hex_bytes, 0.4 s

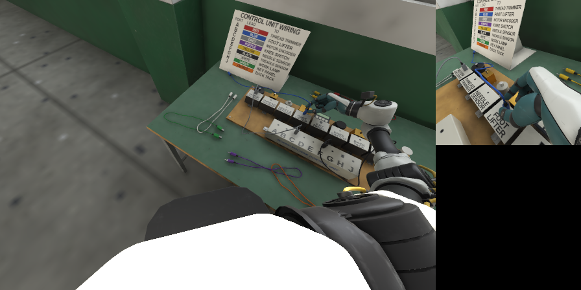R 433 508 470, -74 67 8, 6 -5 100, 7, tips 15 31 124, 15 62 126, 6 43 74, -10 40 66, -22 39 59. Base. Head -12 57. Camera 614, 1 88 47, 100 -1 0

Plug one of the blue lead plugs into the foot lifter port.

7F78037FD800800800FFF80283B8008117A6803800800800800800800800800800800800800800800
